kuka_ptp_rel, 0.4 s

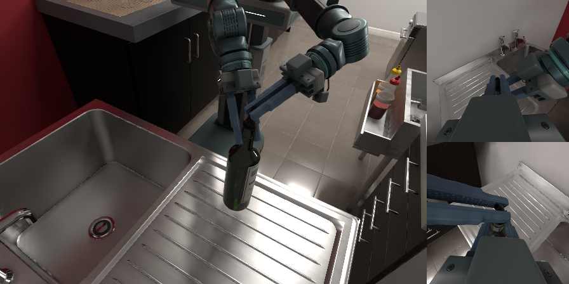R joints -36 212 237 11 -47 -16, 854 451 1135, 47 51 -72, 74 -68 1, 30. L joints 32 150 177 61 -66 -81, 850 451 1201, 77 -46 -44, -54 -84 -5, 9. Torso joints 819. Camera 1245 578 1501, -64 -34 -69, -51 86 4

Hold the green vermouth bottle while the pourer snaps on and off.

R: GRIP(0.0)
L: PTP_REL {A1 0.53, A2 -0.9, A3 -1.0, A4 2.97, A5 -0.31, A6 -1.43}
L: GRIP(0.1)
